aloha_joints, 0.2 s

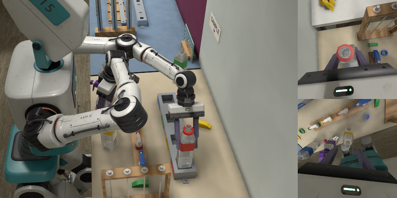R joints 117 18 -94 118 127 -74 124, 247 10 251, -21 12 -97, -50 -87 0, 76. L joints 92 -7 -92 47 111 -67 -40, 549 -168 178, 0 -48 -88, -100 0 0, 55. Torso joints 294. Base. Camera 268 -1012 1241, 11 72 -68, 99 -13 2
[1.604, -0.114, -1.613, 0.825, 1.940, -1.163, -0.703, 0.43, 2.039, 0.322, -1.640, 2.054, 2.209, -1.299, 2.168, 0.59, 0.294, 0.000, 0.000, 0.000]

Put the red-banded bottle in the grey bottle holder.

[1.591, -0.113, -1.616, 0.829, 1.931, -1.152, -0.704, 0.36, 2.039, 0.322, -1.640, 2.054, 2.209, -1.299, 2.168, 0.59, 0.294, 0.000, 0.000, 0.000]
